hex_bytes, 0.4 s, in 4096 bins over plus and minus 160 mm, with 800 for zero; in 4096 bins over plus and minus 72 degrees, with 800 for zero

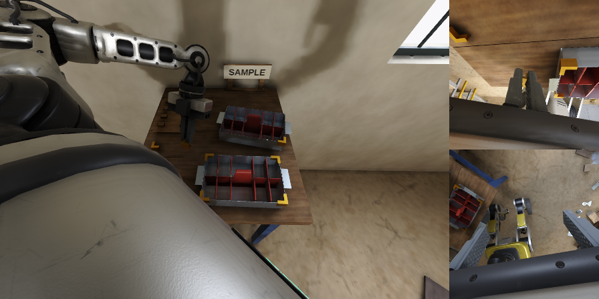R 354 7 7, 0 100 0, 74 0 -67, 110. L -113 376 319, -19 87 -46, 92 0 -39, 7. Base. Head 42 54. Camera 465, 0 81 59, 100 0 0

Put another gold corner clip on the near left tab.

800800800800800800000BD99DA59D7807F972CFF8800800800800800
